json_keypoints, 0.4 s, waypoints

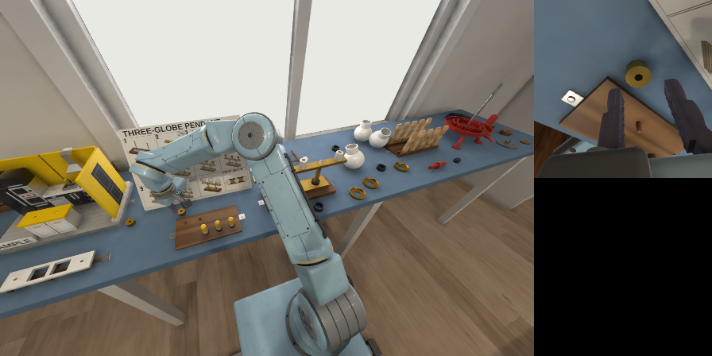R 490 345 908, 0 0 -100, 83 -56 0, 37. Base. Camera 18 159 1429, 69 -23 -69, -32 -95 0
{"arm": {"points": [489.2, 345.2, 1028.0, 465.9, 360.9, 908.0, 513.1, 329.4, 908.1]}, "base": [0.0, 0.0, 0.000]}

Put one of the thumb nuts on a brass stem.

{"arm": {"points": [491.3, 342.0, 995.0, 468.0, 357.7, 874.9, 515.5, 326.6, 875.0]}}
